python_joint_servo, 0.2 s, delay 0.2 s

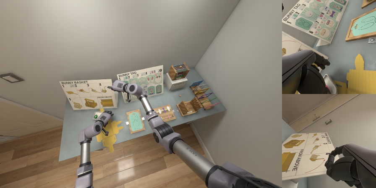R joints 33 -12 55 -135 43 91, 678 63 230, 53 19 -83, 36 83 42, 0, tips 32 78 94, 26 110 121, 5 40 64, -11 37 59, -27 36 54. L joints 3 12 84 -148 51 130, 497 199 55, 15 14 -98, -79 61 -3, 96, tips 15 12 123, 26 -106 124, 5 -106 125, -16 -106 122, -40 -102 103. Torso joints 663. Base. Camera 223 -18 879, 47 -13 -87, -27 -96 0
right.servo_j([0.576, -0.218, 0.953, -2.348, 0.758, 1.594])
right.gripper.move(0.000)
right.move_thumb(0.032, 0.078, 0.094)
right.move_index(0.026, 0.110, 0.121)
right.move_middle(0.005, 0.040, 0.064)
right.move_ring(-0.011, 0.037, 0.059)
right.move_little(-0.027, 0.036, 0.054)
left.servo_j([0.045, 0.205, 1.471, -2.587, 0.887, 2.266])
left.gripper.move(0.096)
left.move_thumb(0.015, 0.012, 0.123)
left.move_index(0.026, -0.106, 0.124)
left.move_middle(0.005, -0.106, 0.125)
left.move_ring(-0.016, -0.106, 0.122)
left.move_little(-0.040, -0.102, 0.103)
torso.move(0.663)
base.move(0.000, 0.000, 0.000)

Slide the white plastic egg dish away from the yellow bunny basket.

right.servo_j([0.575, -0.218, 0.953, -2.347, 0.759, 1.595])
right.move_little(-0.027, 0.036, 0.055)
left.servo_j([0.178, 0.217, 1.356, -2.735, 0.906, 2.548])
left.move_thumb(0.016, 0.012, 0.123)
